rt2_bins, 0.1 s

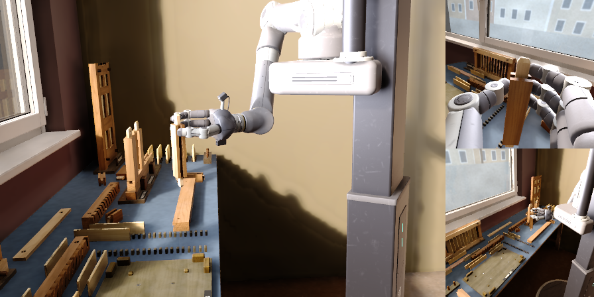R 441 166 314, 53 85 1, 84 -53 12, 27, tips 0 -26 176, 30 21 178, 0 24 179, -30 22 178. Base. Camera -332 1215 529, 50 -84 -21, -86 -51 -4

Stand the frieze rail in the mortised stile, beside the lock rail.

0 128 128 128 128 128 128 234 128 128 128 128 128 128 128 128 128 128 128 128 114 128 116
